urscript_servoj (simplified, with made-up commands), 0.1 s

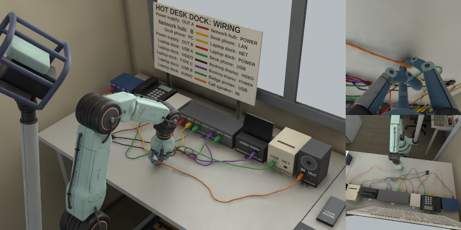R joints -3 1 113 15 54 -105, 406 72 23, -3 22 -98, -15 96 22, 19, tips 0 28 102, 11 5 147, -11 5 147. Torso joints 41. Base. Camera -504 -883 1179, 59 56 -58, 65 -76 -7
servoj([-0.0464, 0.0259, 1.9677, 0.2610, 0.9429, -1.8366])
rq_move(221)
set_thumb([0.000, 0.028, 0.102])
set_index([0.011, 0.005, 0.147])
set_middle([-0.011, 0.005, 0.147])
set_torso([0.041])
set_base([0.000, 0.000, 0.0000])

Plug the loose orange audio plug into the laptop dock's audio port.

servoj([-0.0517, 0.0042, 1.9381, 0.2530, 0.9828, -1.7767])
rq_move(225)
set_thumb([0.000, 0.029, 0.103])
set_index([-0.009, 0.002, 0.136])
set_middle([0.010, 0.004, 0.136])
